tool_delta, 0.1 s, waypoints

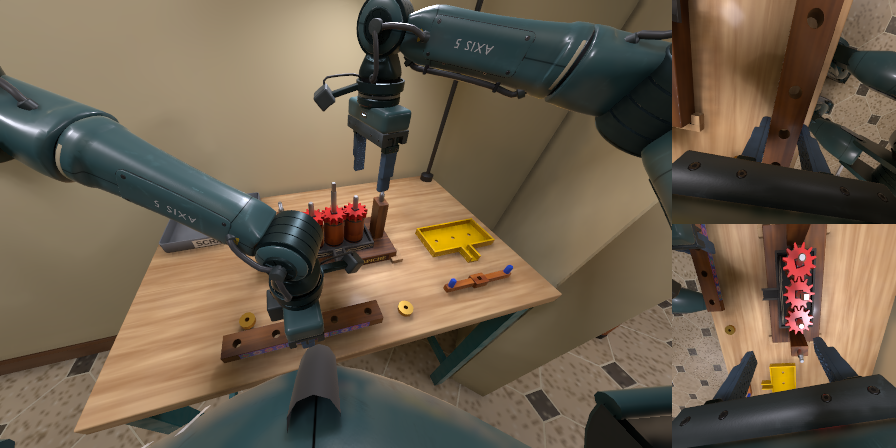R 65 211 379, 0 100 -1, -42 1 91, 76. L -51 390 168, -1 100 0, 24 0 -97, 36. Base. Head -4 42. Camera 438, 0 67 75, 100 0 0

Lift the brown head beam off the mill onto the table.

R548536519499501492500 L500500510500501500490 B500500500 E499498
